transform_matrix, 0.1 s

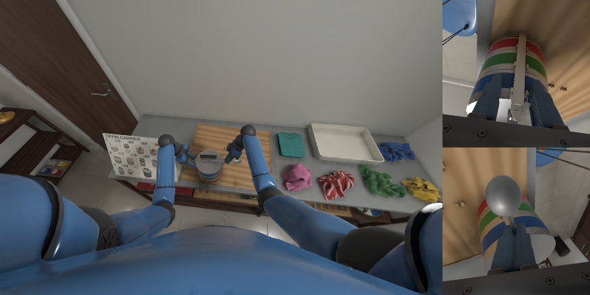R 505 -4 185, -24 41 -88, -97 -1 26, 5. L 496 193 163, 2 -43 -90, 100 5 0, 40. Base. Camera 100 4 940, 55 4 -84, 7 -100 0
right matrix: -0.094 -0.966 -0.241 0.505 -0.912 -0.013 0.409 -0.004 -0.398 0.258 -0.880 0.185; gripper: 0.005
left matrix: -0.049 0.999 0.024 0.496 0.900 0.054 -0.433 0.193 -0.433 0.001 -0.901 0.163; gripper: 0.040
base: 0.000 0.000 0.000

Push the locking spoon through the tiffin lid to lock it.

right matrix: -0.095 -0.966 -0.239 0.505 -0.911 -0.013 0.413 -0.002 -0.402 0.257 -0.879 0.186; gripper: 0.000
left matrix: -0.045 0.999 0.022 0.496 0.898 0.050 -0.436 0.192 -0.437 0.000 -0.900 0.162
